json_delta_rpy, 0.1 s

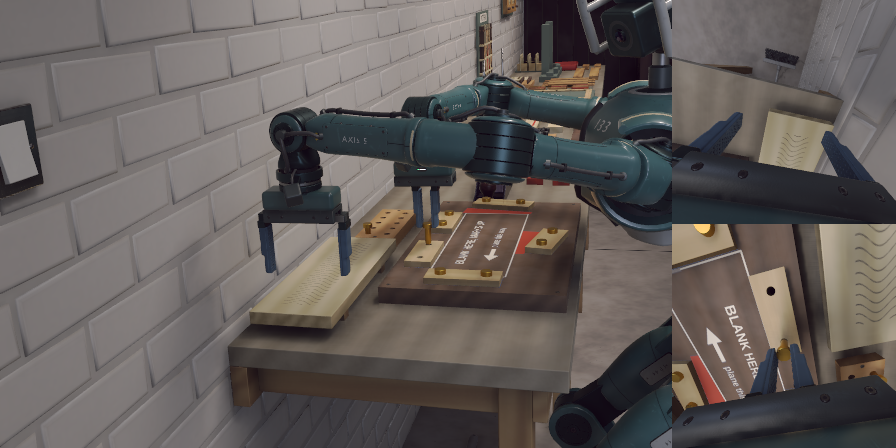R 440 17 90, -2 0 -100, 100 -1 -2, 19. L 546 407 126, 0 -1 -100, 100 0 0, 110. Base. Camera 114 1540 523, 31 -91 -27, -95 -30 -6

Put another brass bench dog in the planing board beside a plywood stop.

{"right": {"position": {"x": -0.2, "y": -0.2, "z": -7.4}, "grip": 0.09}}
